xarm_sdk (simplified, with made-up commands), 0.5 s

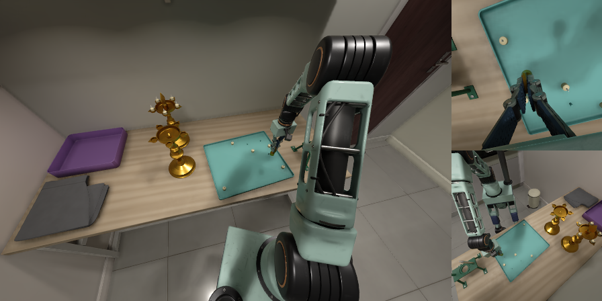R 559 1 871, 0 0 -100, -46 89 0, 5. Base. Camera -6 151 1504, 61 13 -78, 21 -98 0
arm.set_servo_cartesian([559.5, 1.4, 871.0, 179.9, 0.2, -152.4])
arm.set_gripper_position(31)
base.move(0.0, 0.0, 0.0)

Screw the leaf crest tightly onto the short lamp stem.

arm.set_servo_cartesian([542.4, 50.4, 927.1, 179.4, 0.3, -133.1])
arm.set_gripper_position(0)
